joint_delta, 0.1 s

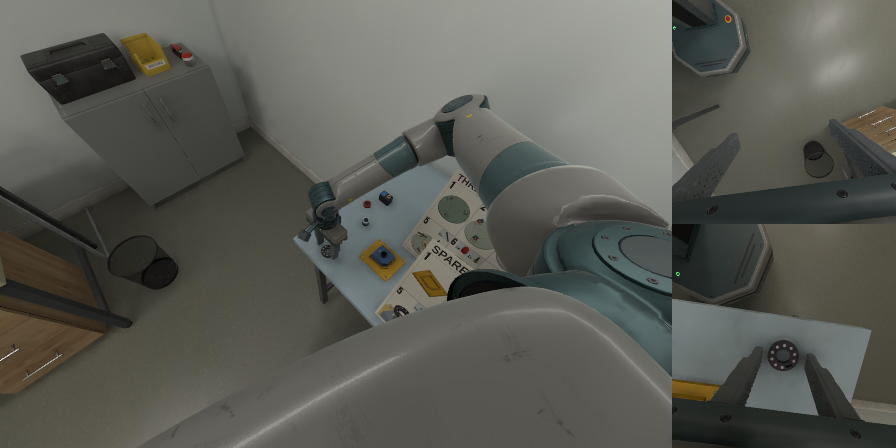R joints 70 35 -113 108 -119 64 -24, 480 -169 25, 0 0 -100, 96 29 0, 61. L joints -17 109 18 110 107 -84 25, 466 530 433, 0 0 -100, 0 100 0, 128. Torso joints 889. Base. Head -25 57. Camera 118 -28 780, 49 -23 -84, -43 -90 0

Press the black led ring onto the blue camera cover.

R491496498489492492499500 L501500500500500500500500 B500500500 E500500
